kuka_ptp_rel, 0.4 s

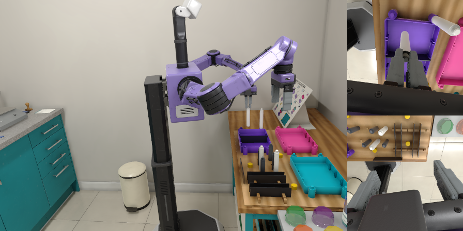R joints 154 82 52 111 -17 -143 85, 400 -400 1217, 0 1 -100, 0 -100 -1, 94. L joints 106 45 72 116 -55 -94 -9, 437 131 1036, 1 -1 -100, 96 -27 1, 11. Torso joints 835. Base. Camera -27 -1362 1550, 0 94 -33, 100 -4 -9

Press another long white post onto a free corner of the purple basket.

R: PTP_REL {A1 -0.27, A2 -0.03, A3 0.01, A4 -0.20, A5 -0.34, A6 0.30, A7 -0.43}
L: PTP_REL {A1 -0.28, A2 6.66, A3 -1.78, A4 4.87, A5 -2.95, A6 0.24, A7 -1.48}
L: GRIP(0.0)
